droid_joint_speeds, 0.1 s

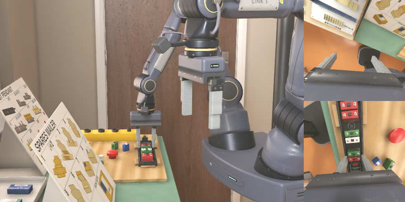R joints 16 16 -7 129 -33 32 -67, 314 -321 44, 0 0 -100, 95 -30 0, 43. L joints 6 14 -2 74 -19 90 -9, 449 369 318, 0 0 -100, 0 -100 0, 110. Torso joints 486. Base. Camera 841 1131 523, -35 -92 -20, -93 36 0

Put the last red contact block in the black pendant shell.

[0.01, -0.07, 0.03, -0.02, 0.05, 0.08, -0.05, 0.55, 0.00, 0.00, 0.00, 0.00, 0.00, 0.00, 0.00, 0.00, 0.001, 0.000, 0.000, 0.00]
